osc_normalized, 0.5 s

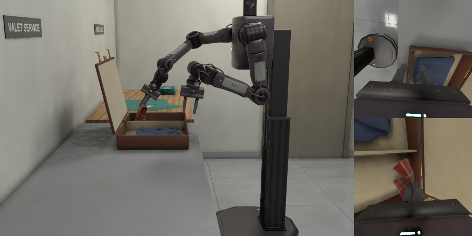R 651 -193 142, 57 0 -82, 82 0 57, 3. L 383 255 192, 14 -8 -99, 99 3 13, 40. Base. Camera 458 2170 571, -1 -98 -21, -100 1 0

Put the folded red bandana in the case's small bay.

[-0.193, 0.001, -0.110, 0.000, 0.000, 0.000, 0.91, 0.000, 0.000, 0.000, 0.000, 0.000, 0.000, 0.27, 0.000, 0.000, 0.000]
